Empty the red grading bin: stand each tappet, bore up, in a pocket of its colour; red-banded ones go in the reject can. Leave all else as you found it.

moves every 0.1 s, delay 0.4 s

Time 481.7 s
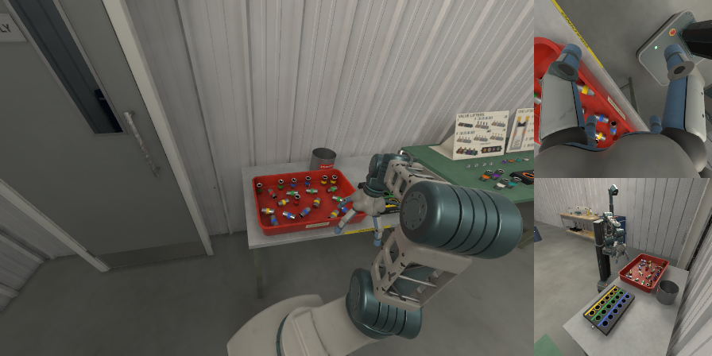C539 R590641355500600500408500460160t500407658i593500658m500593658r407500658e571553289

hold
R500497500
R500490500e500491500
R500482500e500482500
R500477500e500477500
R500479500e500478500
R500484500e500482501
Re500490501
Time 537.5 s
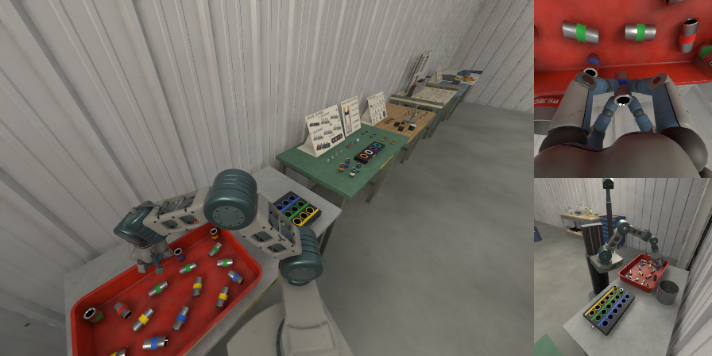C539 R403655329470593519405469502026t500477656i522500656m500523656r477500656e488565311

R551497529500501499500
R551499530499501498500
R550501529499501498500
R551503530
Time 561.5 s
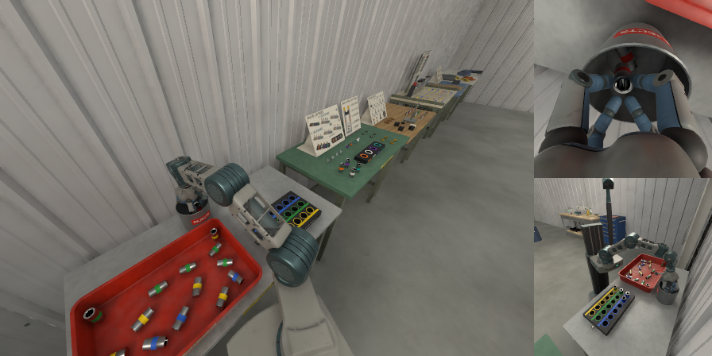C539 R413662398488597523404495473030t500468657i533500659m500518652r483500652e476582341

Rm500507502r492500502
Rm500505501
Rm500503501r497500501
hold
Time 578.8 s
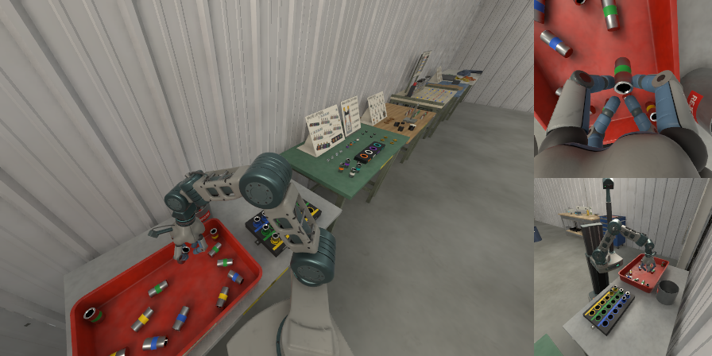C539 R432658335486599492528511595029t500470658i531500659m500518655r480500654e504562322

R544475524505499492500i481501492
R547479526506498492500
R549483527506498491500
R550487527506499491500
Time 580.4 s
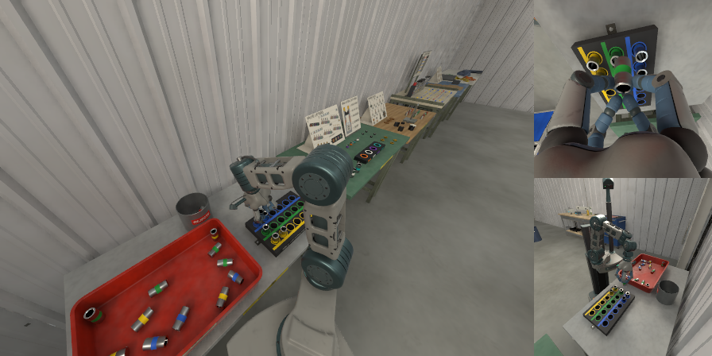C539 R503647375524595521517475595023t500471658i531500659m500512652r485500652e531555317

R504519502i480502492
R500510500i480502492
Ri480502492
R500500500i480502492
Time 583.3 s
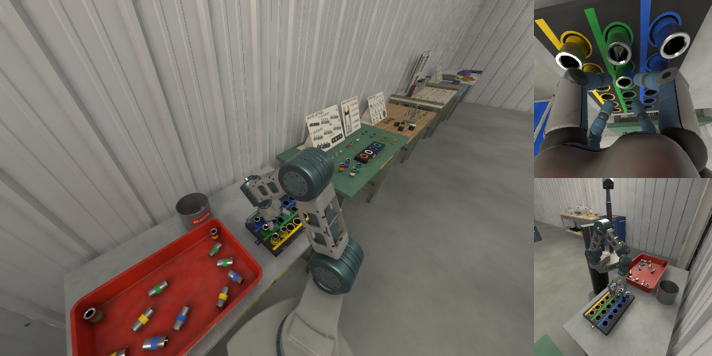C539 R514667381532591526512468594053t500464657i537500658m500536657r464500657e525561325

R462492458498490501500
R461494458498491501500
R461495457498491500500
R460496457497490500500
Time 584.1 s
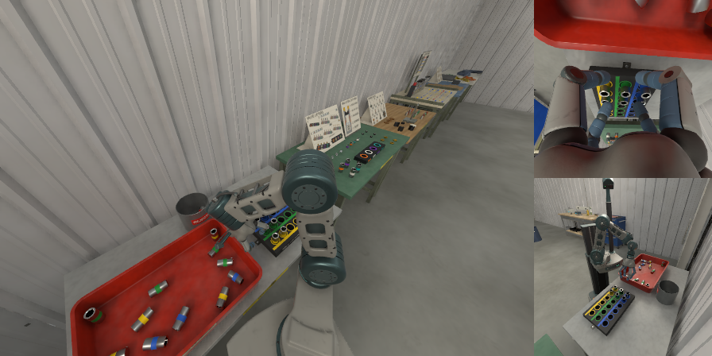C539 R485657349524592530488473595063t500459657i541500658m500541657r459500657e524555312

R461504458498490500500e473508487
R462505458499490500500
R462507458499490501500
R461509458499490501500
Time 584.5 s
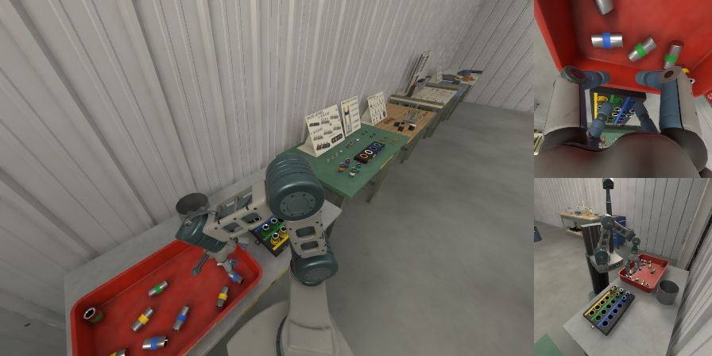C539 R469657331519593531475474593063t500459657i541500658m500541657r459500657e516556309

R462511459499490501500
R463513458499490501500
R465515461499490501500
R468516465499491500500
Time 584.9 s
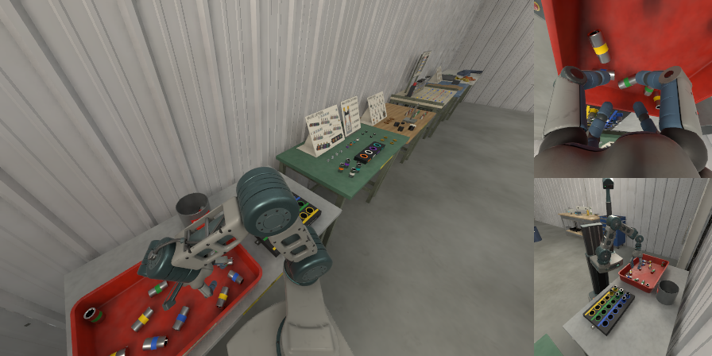C539 R453659313514594532462476589063t500459657i541500658m500541657r459500657e504559303

R476514473500493500500
R485511483500496501500
R492507492
R497503498499499501500
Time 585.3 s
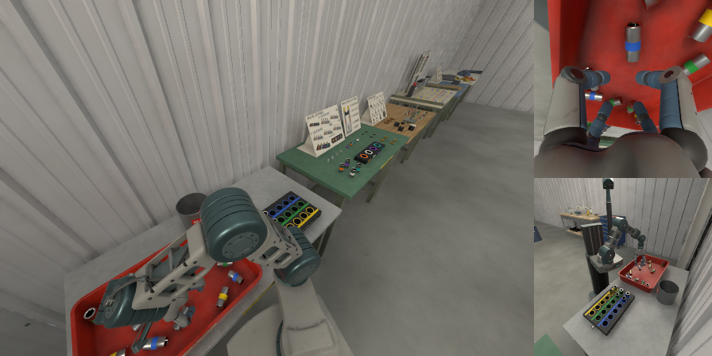C539 R438665297510594533450476583063t500459657i541500658m500541657r459500657e489564294

hold
hold
R501499500
R501500500
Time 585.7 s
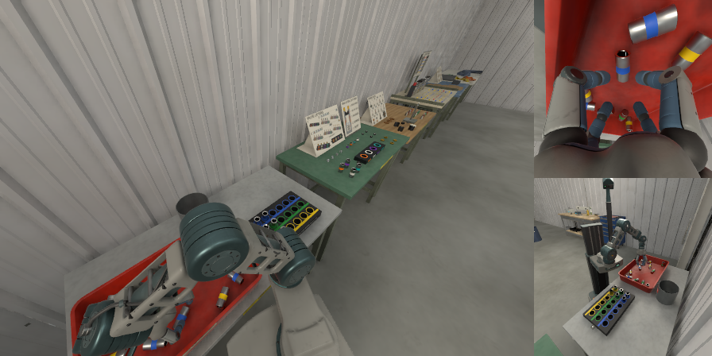C539 R432669290508594533446476580063t500459657i541500658m500541657r459500657e482568289

R501505500
R500511499
R500518499
R501523499
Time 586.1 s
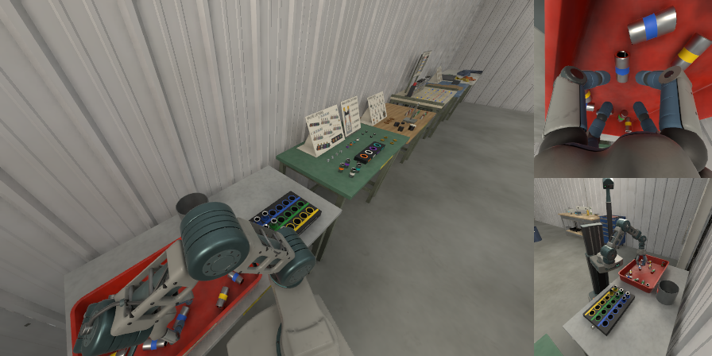C539 R432669290507594533445476580063t500459657i541500658m500541657r459500657e482568289

R501524500
R500521499500500500500t500506500i494500500m500494500r505500500
R500514500t500512500i488500500m500488500r511500500
R500509500t500512500i488500500m500488500r511500500
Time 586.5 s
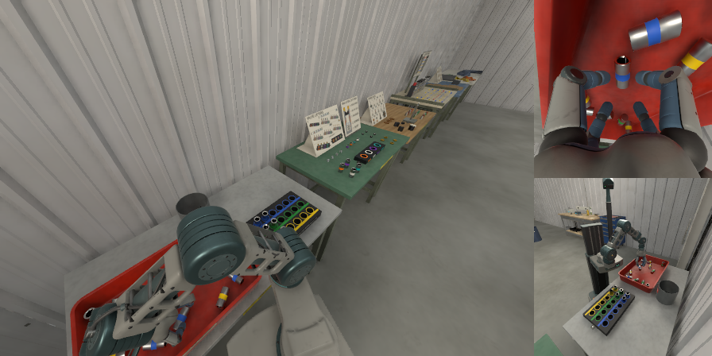C539 R432675290507594533445476580063t500459657i541500658m500541657r459500657e480569288

Rt500511500i488500500m500488500r511500500
Rt500499500i500500499m500495500r504500501
Rm500496500r504500500
Rt500505498i494500498m500498499r501500499
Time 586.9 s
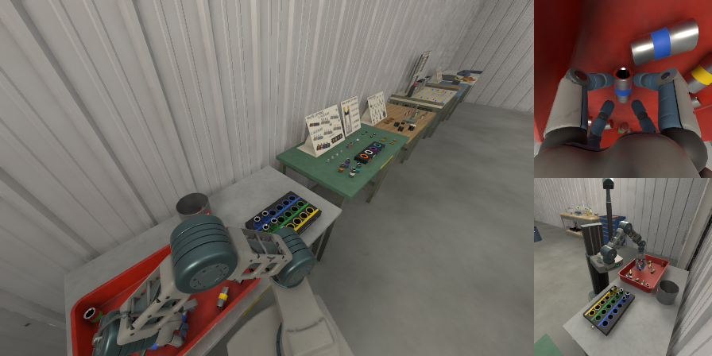C539 R433682290508594533445476580047t500467658i534500658m500533658r466500657e477573286

Rt500509497i489500497m500494497r506500497
Rt500510497i487500497m500492497r507500497
R501495500m500492497
R501490500
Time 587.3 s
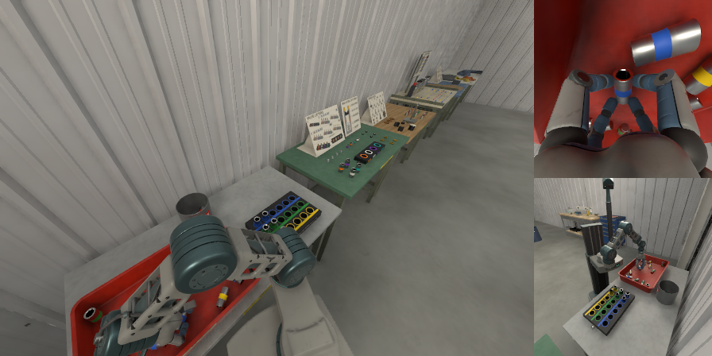C539 R432683290508594533445476580039t500468658i533500658m500526658r473500658e477573286

R500484500501500500500m500495498r503500499
R500479500502501500500
R499474499504501499500
R500471498506500498500
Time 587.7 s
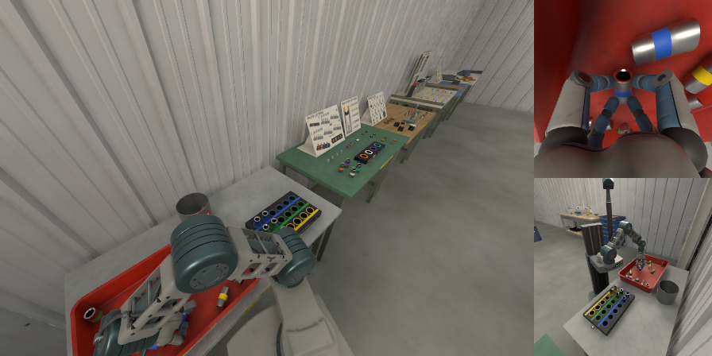C539 R433682290508594533445476580033t500470658i531500658m500522656r477500655e477573286

R500469498508500498500
R500469499509500498500
R500471500509500498500
R500476499509500498500
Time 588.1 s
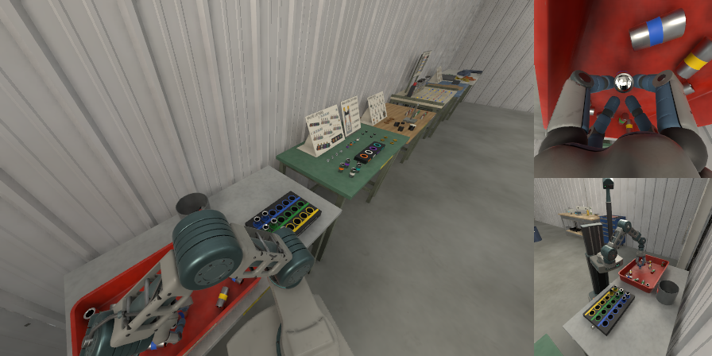C539 R433672290508593537445474580029t500471657i532500659m500519655r479500655e479570286

R500483499507500499500
R500489499505500499500
hold
hold
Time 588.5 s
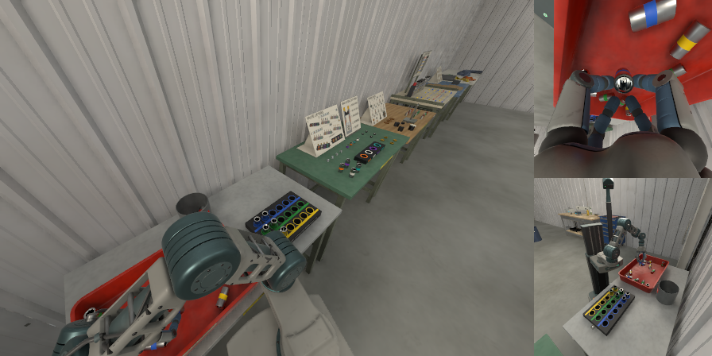C539 R433660290510588547444466576029t500471657i532500659m500519655r479500655e479567282

hold
hold
R505498506499500500500t500510497i482500493m500495498r505500498
R510496514498501501500i481500492m500494497r506500497
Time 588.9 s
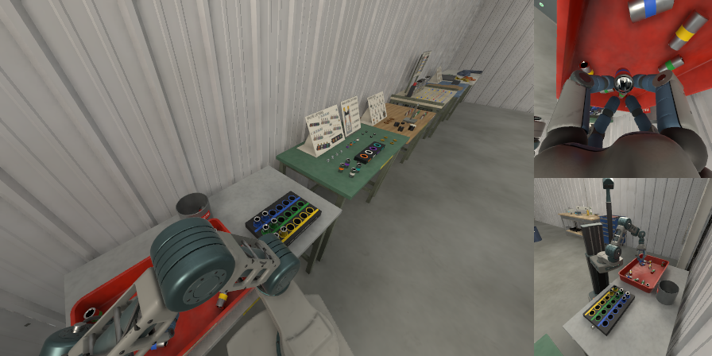C539 R433656290511585551444463574029t500471657i532500659m500519655r479500655e477566279

R519494526496502503500m500494497
R526493536494502504500t500510496
R531492544492503505500
R533492547491503505500
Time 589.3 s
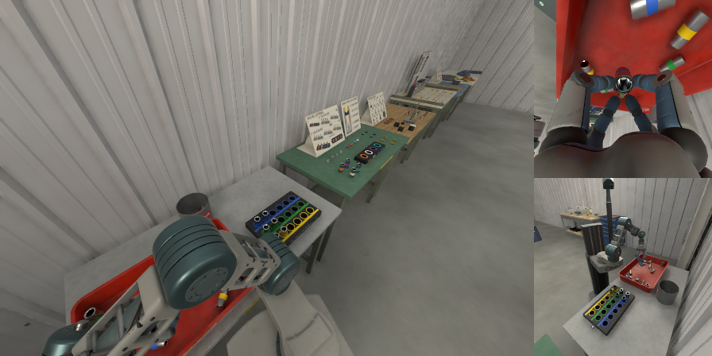C539 R434656291511585551444463574027t500471658i532500659m500517654r481500654e478566280

R534493548491503504500
R535494548491504504500
R535495548491504505500
R535495548491504505500
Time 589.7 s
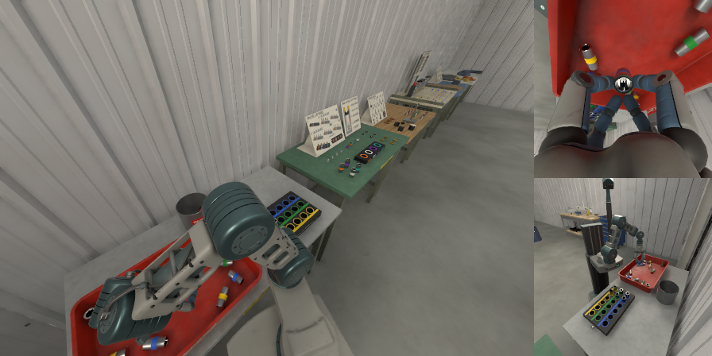C539 R444654306508590543449467579022t500471658i531500658m500512652r485500652e492560293

R535496549491504504500
R534496549491503504500
R534497549491503504500
R535498549491504504500
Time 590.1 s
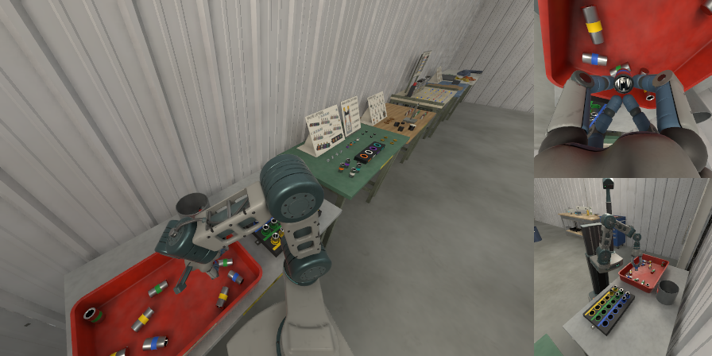C539 R458652326503595531455474585022t500471658i531500658m500512652r485500652e514555307

R535499549491504504500
R534500549492504504500
R534500549492504504500
R534501548491504504500e508509524
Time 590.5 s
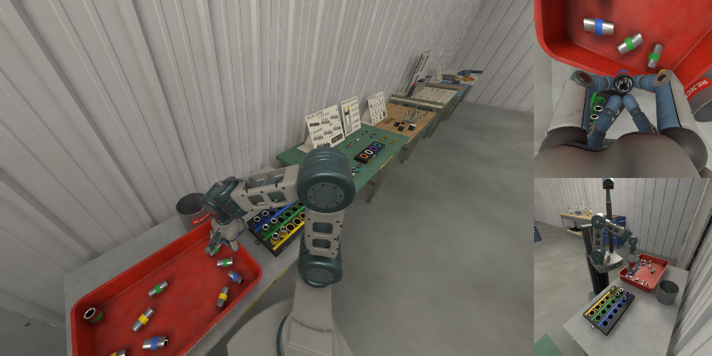C539 R472651346499598518461483590022t500471658i531500658m500512652r485500652e531553312

R535502548491504504500
R535502549491503503500
R534503549492503503500
R533505549492504503500i481501492
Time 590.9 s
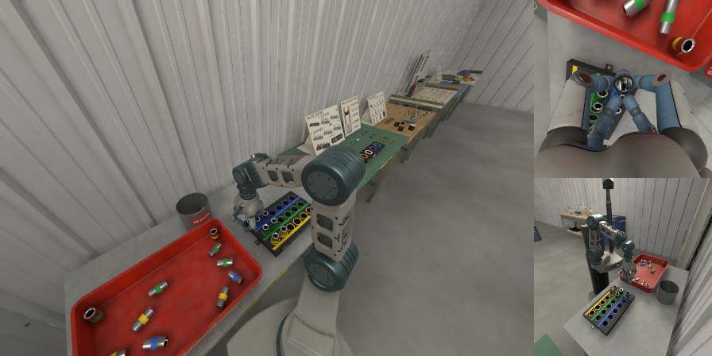C539 R486651366495600505466493594022t500471658i531500658m500512652r485500652e536554316

R534506547491504503500i481501492
R532508544492503503500i481501492
R525514536494503502500i481501492
R519518526495502502500i481501492
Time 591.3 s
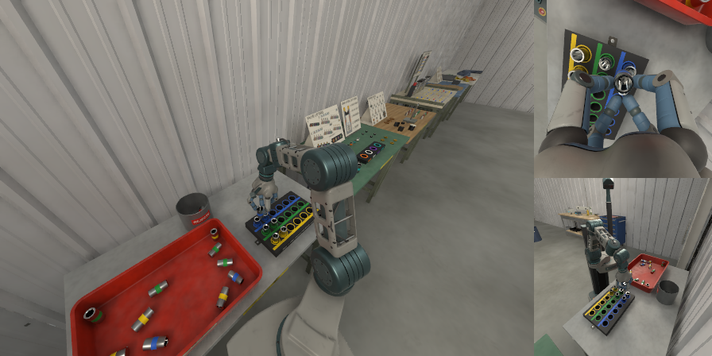C539 R500652386490599493471504596022t500471658i531500658m500512652r485500652e539560330

R510522514i481501492
R504523506i481502492
R500518501i481502492
R500512500i481502492
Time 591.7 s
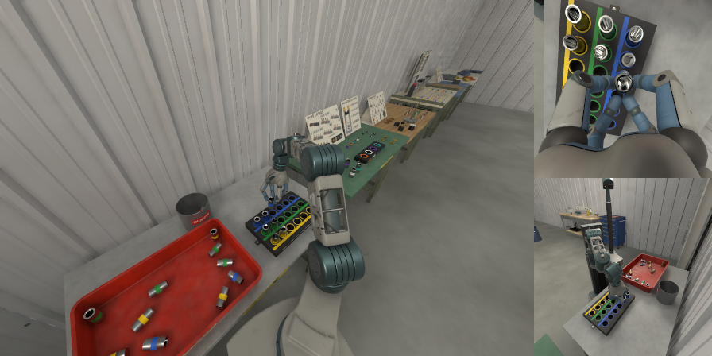C539 R512657403486597482475514596022t500471658i531500658m500512652r485500652e541569349

Ri481502492
R500501499500501500500i481502492
Ri481502492
Ri481502492
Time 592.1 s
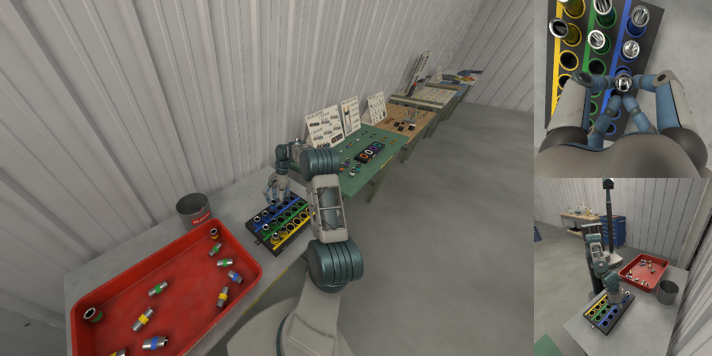C539 R514665406485597481475515596022t500471658i531500658m500512652r485500652e541575355

Ri481502492
R500502500i481502492
R499508500499500500500i481502492
R499512500498500500500i481502492
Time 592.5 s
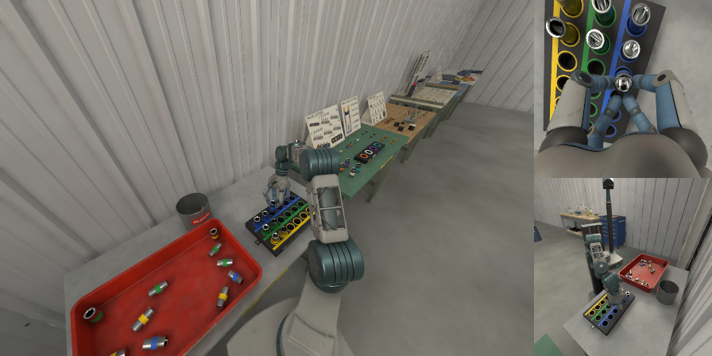C539 R514666405485597481476515596022t500471658i531500658m500512652r485500652e541575355

R499511500i481502492
R500510500i481502492
R501510499i481502492
R500512500t500505498i490501496
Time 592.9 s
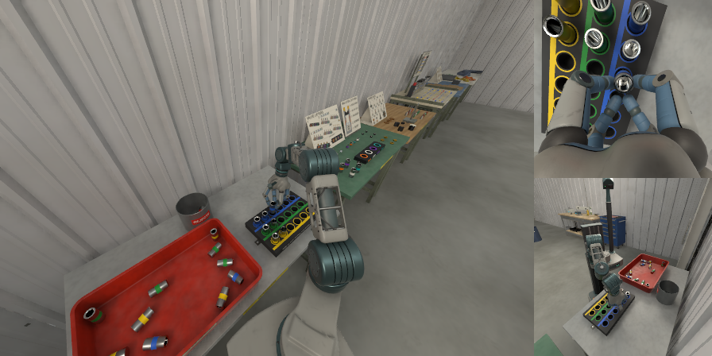C539 R513668405485597480476516596022t500471658i531500658m500512652r485500652e541576356

R500511500t500501500i501500500e502507502
R500507500t500498500i502500500m500502500r498500500
R500503499t500496500i504500500m500505501r495500501
Rt500492499i506500499m500515502r487500502
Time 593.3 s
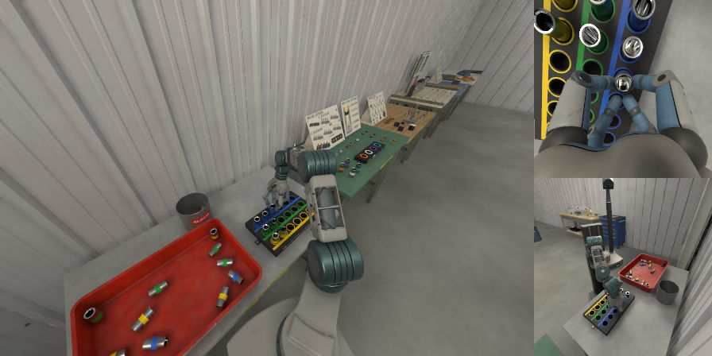C539 R514673405485597479476517596022t500471658i531500658m500512652r485500652e541578358

R499500500t500492500m500518504r485500504
Rt500497500i501500499m500516504r487500504
R500499500m500511503r491500503
R499494499t500502500i498500500m500506502r494500502
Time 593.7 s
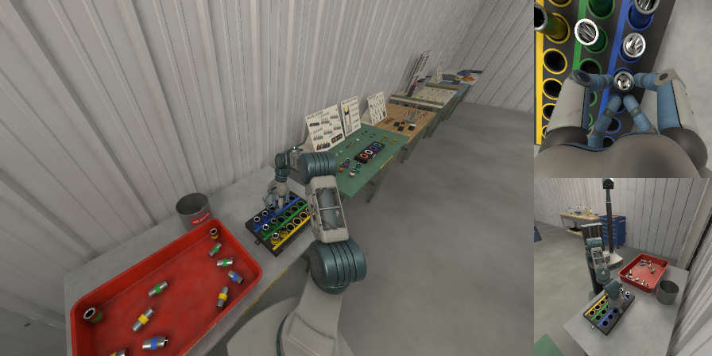C539 R513676405485597479476517596029t500467658i535500659m500515652r482500652e541580358

R498487497i498500500m500504501
R492479491502500499500m500502501
R484473484503499498500t500498500i501500500m500503501r496500500
R475472475504499497500r497500500
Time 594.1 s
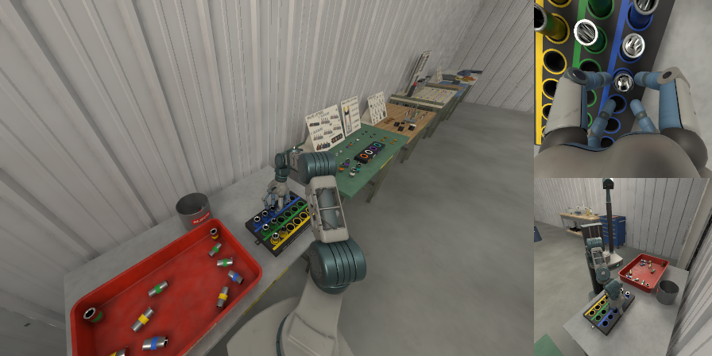C539 R513676405485597479476517596052t500463658i538500658m500533656r467500657e541580358

R468475468505500497500m500502500
R463479463505500497500
R462482461505499496500m500501500
R461485461505499496500
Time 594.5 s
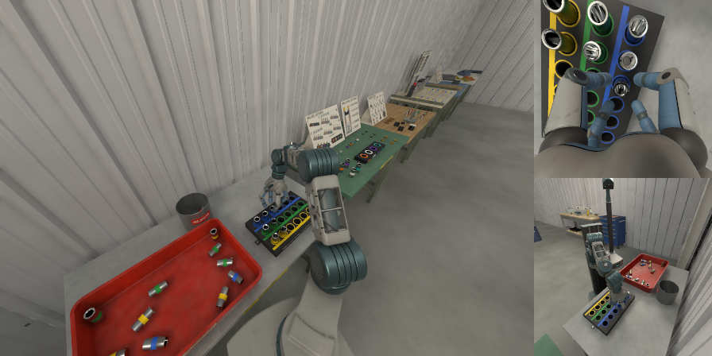C539 R509666401487598482475514596055t500463658i537500658m500537657r463500657e540574353

R460487460506499496500
R460489460506500496500
R460491460506500496500
R460492460505499496500
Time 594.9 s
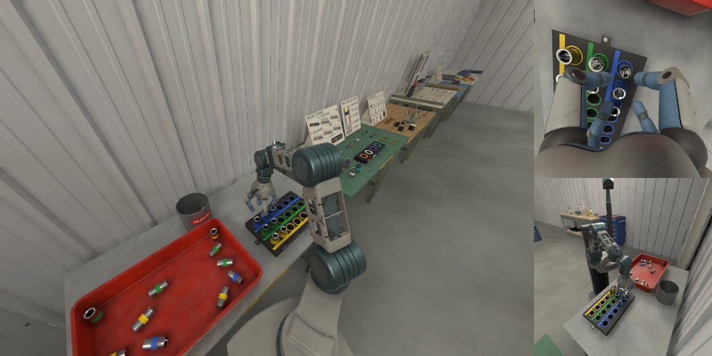C539 R494658385492599490475507597057t500462658i538500658m500538657r462500657e534564338

R460493459505499496500
R459495459506499496500
R459497459506499496500e477501487
R459499459506499497500e475502488
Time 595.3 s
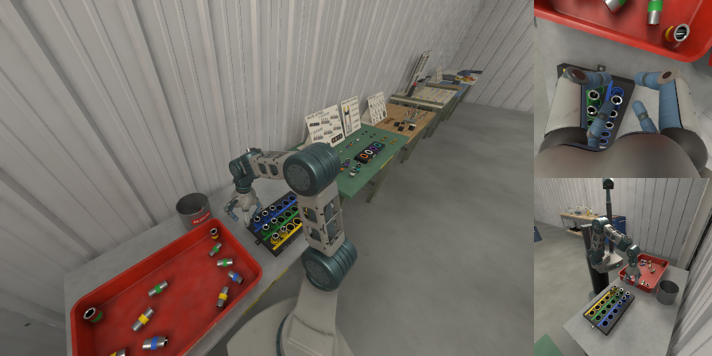C539 R478654369497600499476500597058t500462658i538500658m500538658r462500657e528558326

R460500459506500497500e470504488
R459502459506500496500
R459504459506499496500
R459505459506499496500
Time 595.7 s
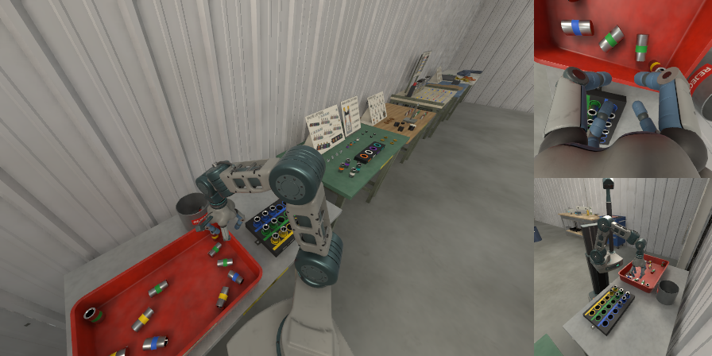C539 R461652352503600508474493596058t500462658i538500658m500538658r462500657e520557319

R460506459506499496500
R460508460506499496500
R460510460506499497500
R460512460506500497500
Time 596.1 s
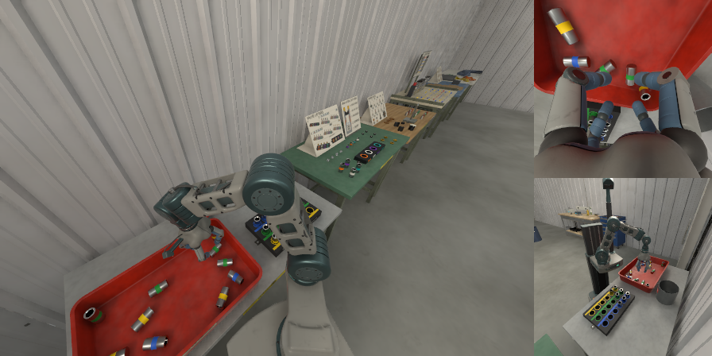C539 R445653335508598517473486595058t500462658i538500658m500538658r462500657e506558314

R461514460506500496500
R461516461506499496500
R462518462506499497500
R467520466506499497500
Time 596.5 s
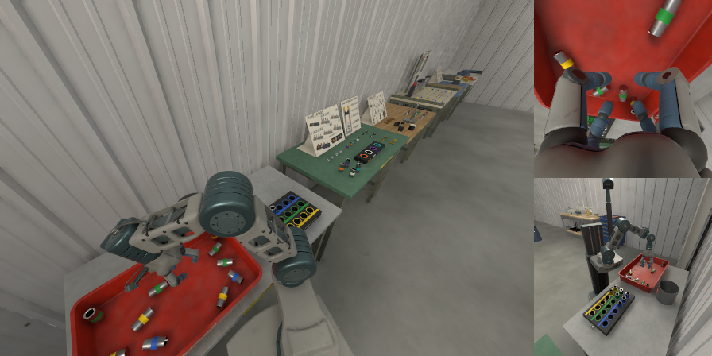C539 R428656318513596525471480594058t500462658i538500658m500538658r462500657e486563305

R472519471505499498500
R481515480504499499500
R489510489
R496505496501500500500
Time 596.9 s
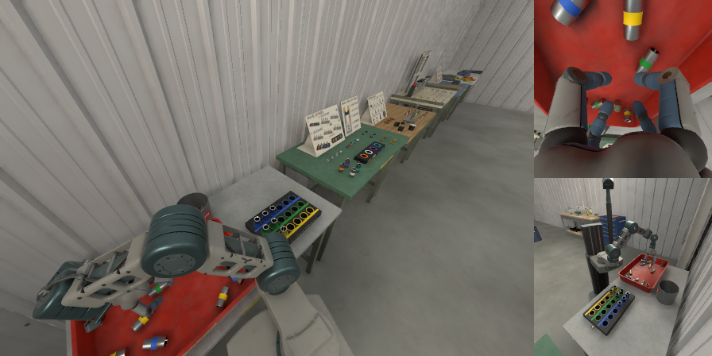C539 R413663302518593532470474592058t500462658i538500658m500538658r462500657e465572291

hold
hold
R500499500
hold
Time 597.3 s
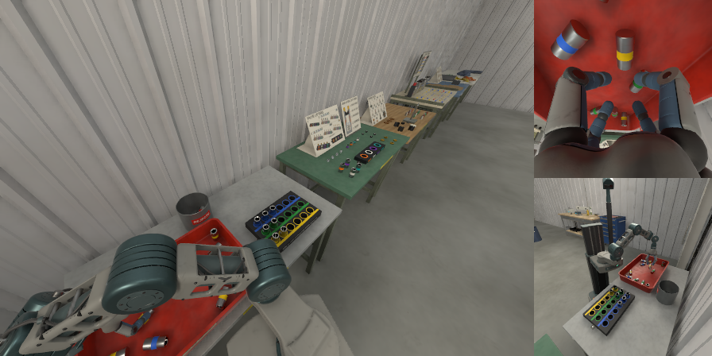C539 R406669295520591537469470590058t500462658i538500658m500538658r462500657e453579281

hold
R500505500
R500511500
R499519500
R499523501
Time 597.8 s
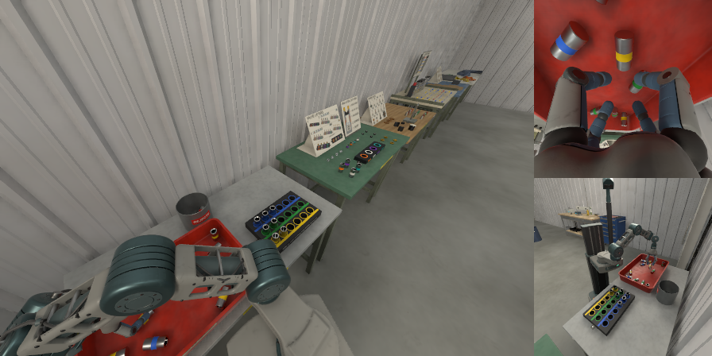C539 R405669295520591537469470590058t500462658i538500658m500538658r462500657e452579280

R499524501e495516502
R499521501t500506500i493500500m500494500r506500500e496514502
R500514500t500512500i487500500m500488500r512500500e499511502
R500508500t500512500i487500500m500488500r512500500e498505501
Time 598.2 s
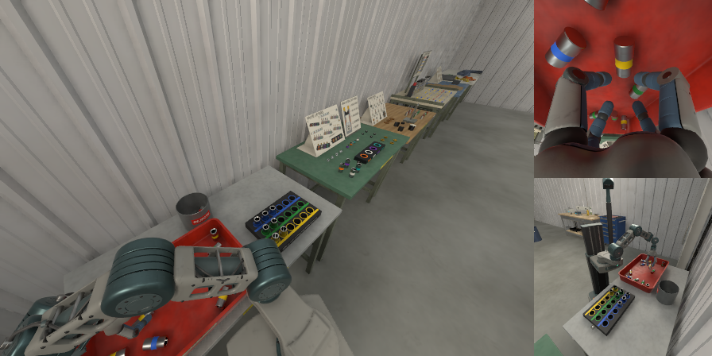C539 R405674295520591537469470590058t500462658i538500658m500538658r462500657e451582280

Rt500500499i498500499m500499499r501500499
R500502501t500501498i495500497m500499498r501500498
Rt500503497i493500495m500498497r501500497
Rt500507498i491500497m500494498r506500498
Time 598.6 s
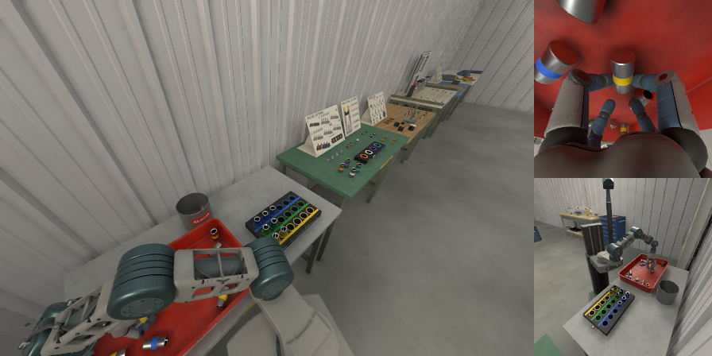C539 R405682295520591537469470590043t500469658i531500658m500531658r469500658e450588281

hold
Rt500506499r503500500
R500495500500501500500
R500490500
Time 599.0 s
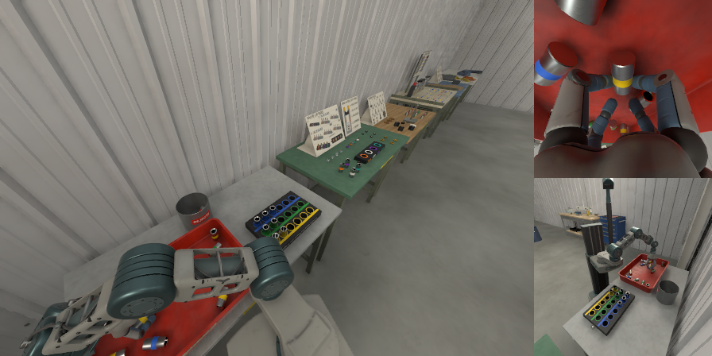C539 R405683295520591537469470590040t500468657i531500657m500527655r472500655e450587281

R501484500498500501500
R501479501496500502500
R500473502490500505500
R500470502484500509500
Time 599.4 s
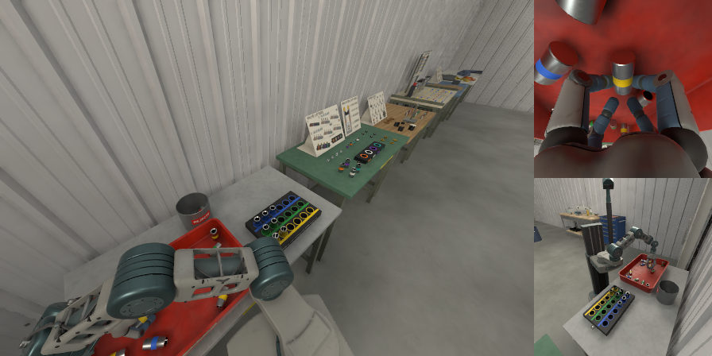C539 R405681295520591537469470590035t500469657i531500658m500523655r476500655e450587281

R502468503480500511500
R503467503478500512500
R501470502478500512500
R501474502479500511500
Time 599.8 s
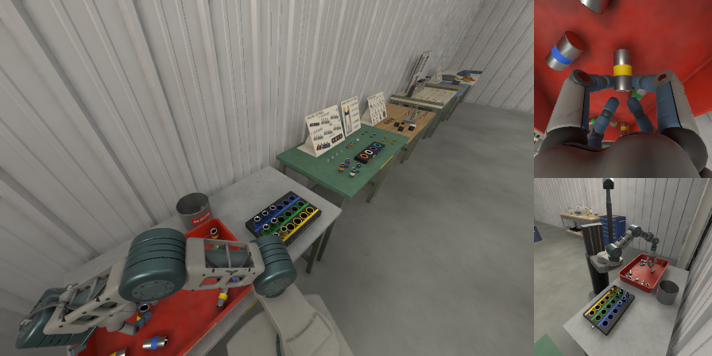C539 R405673295516595528470477593035t500469657i531500658m500523655r476500655e455581285

R501481501483500508500
R501487501488500506500
hold
hold
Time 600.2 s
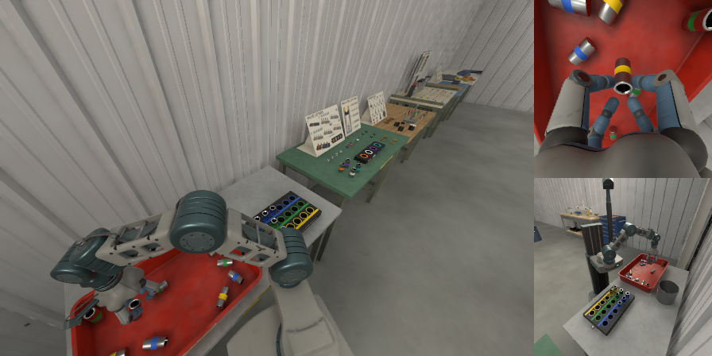C539 R405660295499600500472500596035t500469657i531500658m500523655r476500655e471573302

hold
hold
R500499500499500500500
R504498502t500508497i486500495m500496498r504500498
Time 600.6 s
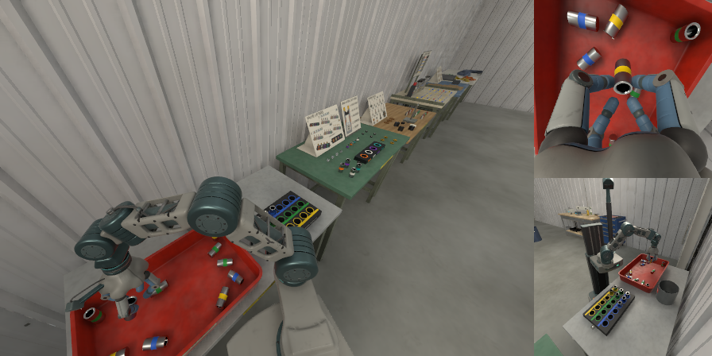C539 R405656295492599487472510595035t500469657i531500658m500523655r476500655e478570309

R510497506501500500500t500509497i485500494m500494498r506500498
R521495513502500499500m500495498r505500498
R532493520503500498500
R541492528504500497500
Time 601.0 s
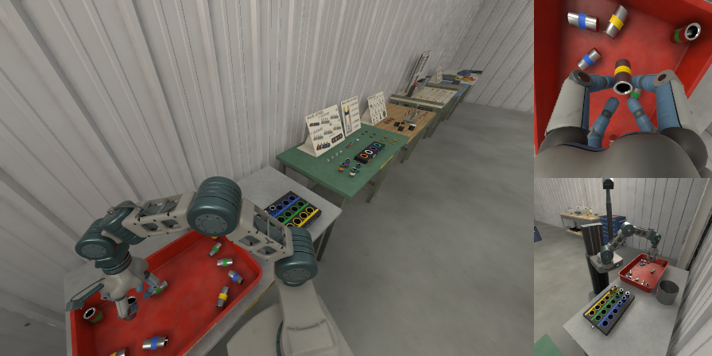C539 R405656295493599486472511595035t500469657i531500658m500523655r476500655e478570310

R547491530505500497500
R549492531506499497500
R549493531506499497500e541490501
R549494531505500497500
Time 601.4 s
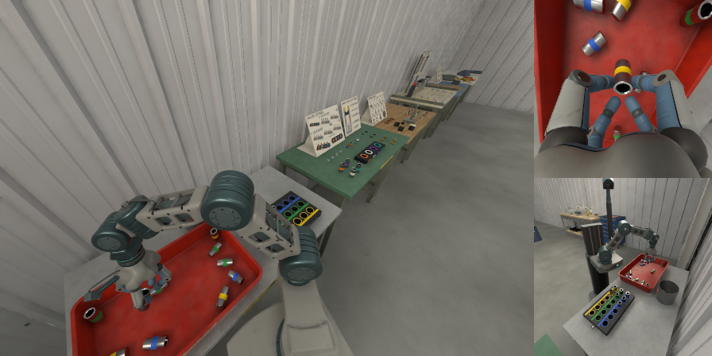C539 R415654302494599490472508596030t500470657i530500658m500518653r481500653e485567311

R550494531505500496500
R549495531506499496500
R548496532506499496500
R549496532505500497500
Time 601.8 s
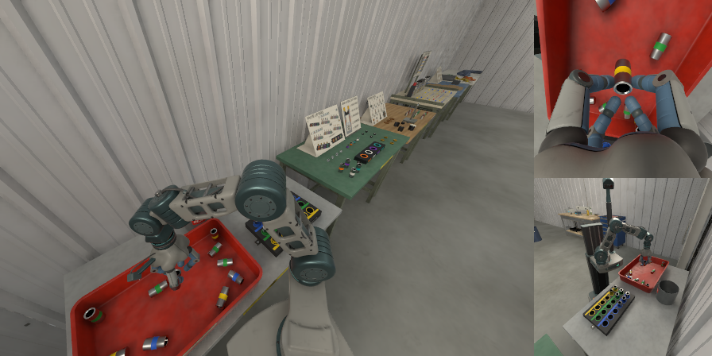C539 R435652315498600498471502596029t500470657i530500658m500518653r481500653e502562313

R550497532505500497500
R549497531506500496500
R549497531506500496500
R548498531506500496500
